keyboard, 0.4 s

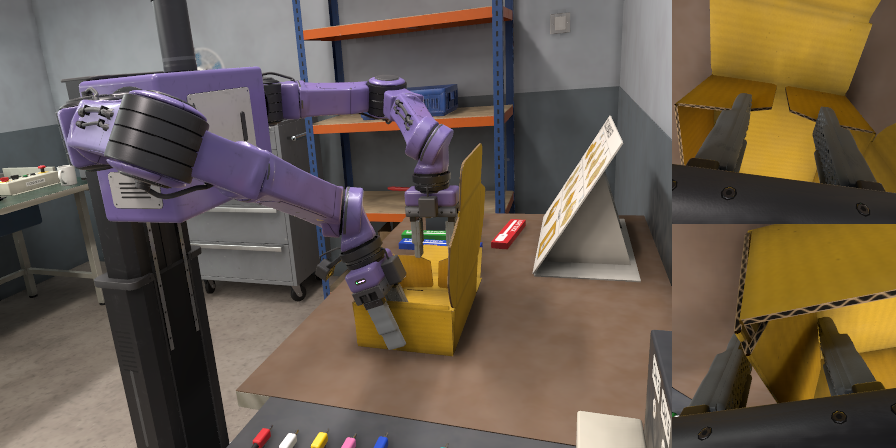R 64 409 801, 35 92 -15, 39 0 92, 56. L 159 357 1018, 1 100 -1, 92 -1 -38, 53. Base. Camera 443, -3 27 96, 100 9 0

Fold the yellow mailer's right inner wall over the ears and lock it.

R> r2 k2 l4 x1 L> z2
